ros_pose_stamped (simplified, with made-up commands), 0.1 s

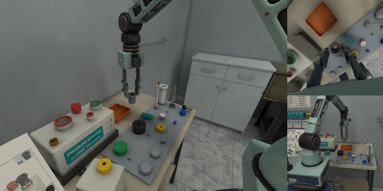R 555 -151 944, 0 -1 -100, -43 -90 1, 43. Base. Camera 224 315 1232, 44 -76 -47, -86 -51 3
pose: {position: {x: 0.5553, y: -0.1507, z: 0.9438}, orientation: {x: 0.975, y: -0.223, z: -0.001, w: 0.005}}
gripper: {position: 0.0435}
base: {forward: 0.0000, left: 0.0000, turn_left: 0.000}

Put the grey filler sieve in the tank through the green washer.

pose: {position: {x: 0.5803, y: -0.1052, z: 0.9678}, orientation: {x: 0.995, y: -0.100, z: -0.002, w: 0.004}}
gripper: {position: 0.0377}
base: {forward: -0.0001, left: -0.0001, turn_left: 0.000}
